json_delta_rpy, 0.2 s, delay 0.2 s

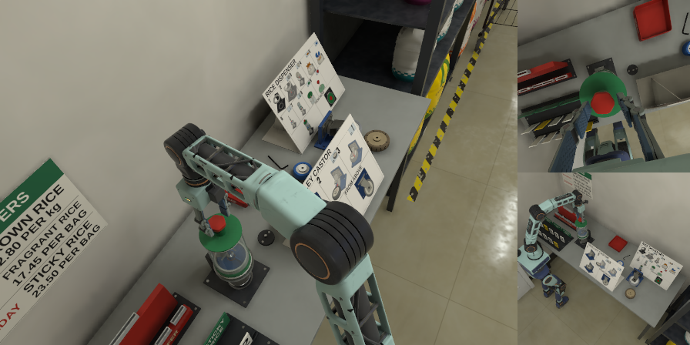R 506 -148 1232, 1 1 -100, -4 -100 -1, 57. Base. Camera 55 163 2046, 41 -47 -78, -84 -52 -13

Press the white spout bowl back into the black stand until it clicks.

{"arm": {"position": {"x": -5.3, "y": 22.6, "z": 9.7}, "rotation": {"roll": -3.9, "pitch": -1.4, "yaw": -4.5}, "grip": 0.84}}
